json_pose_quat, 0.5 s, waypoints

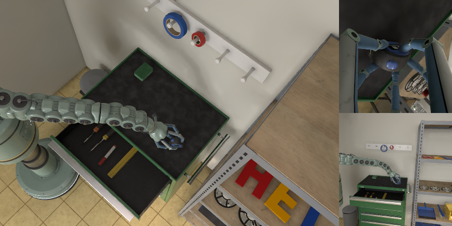R 869 -110 1006, 63 -12 -77, 50 -69 52, 42, tips 0 -32 191, 19 -6 191, 17 24 191, -12 17 191, -32 -10 190. Camera 697 -581 2495, 9 39 -92, 99 -8 7
{"arm": {"position": [0.869, -0.110, 1.006], "rotation": [0.184, 0.874, 0.346, 0.289], "gripper": 0.042, "thumb": [0.000, -0.032, 0.191], "index": [0.019, -0.006, 0.191], "middle": [0.017, 0.024, 0.191], "ring": [-0.012, 0.017, 0.191], "little": [-0.032, -0.010, 0.190]}}

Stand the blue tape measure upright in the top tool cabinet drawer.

{"arm": {"position": [0.826, -0.149, 1.047], "rotation": [0.191, 0.880, 0.328, 0.285], "gripper": 0.027, "thumb": [0.000, -0.005, 0.181], "index": [-0.020, 0.007, 0.172], "middle": [-0.005, -0.007, 0.175], "ring": [0.011, -0.015, 0.172], "little": [0.004, 0.001, 0.177]}}
